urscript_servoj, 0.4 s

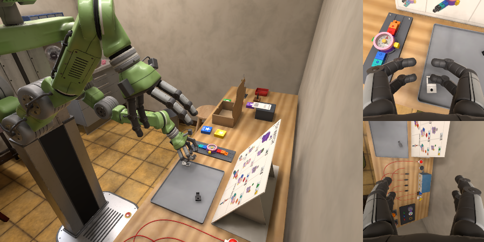R joints -9 56 61 18 127 142 129, 694 -94 486, 41 11 -90, 90 8 42, 126, tips 18 -74 147, 18 74 147, -18 74 147, -18 -74 147. L joints 5 -30 74 50 12 -65 116, 600 265 52, 61 14 -78, 21 -98 0, 27, tips 18 21 131, 18 -21 131, -18 -21 131, -18 22 131. Torso joints 721. Base. Camera 933 -438 748, -41 74 -53, 89 46 -5
servoj([-0.1490, 0.9795, 1.0706, 0.3153, 2.2199, 2.4856, 2.2449]) # right
rq_move(0) # right
set_thumb([0.018, -0.074, 0.147]) # right
set_index([0.018, 0.074, 0.147]) # right
set_middle([-0.018, 0.074, 0.147]) # right
set_ring([-0.018, -0.074, 0.147]) # right
servoj([0.0901, -0.5225, 1.2896, 0.8673, 0.2070, -1.1277, 2.0308]) # left
rq_move(201) # left
set_thumb([0.018, 0.021, 0.131]) # left
set_index([0.018, -0.021, 0.131]) # left
set_middle([-0.018, -0.021, 0.131]) # left
set_ring([-0.018, 0.022, 0.131]) # left
set_torso([0.721])
set_base([0.000, 0.000, 0.0000])

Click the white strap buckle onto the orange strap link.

servoj([-0.1483, 0.9800, 1.0669, 0.3171, 2.2227, 2.4830, 2.2464]) # right
servoj([0.0137, -0.5673, 1.2996, 0.8809, 0.1413, -1.1542, 2.1718]) # left
set_index([0.018, -0.021, 0.130]) # left
set_ring([-0.018, 0.021, 0.131]) # left
set_base([0.000, 0.000, 0.0002])
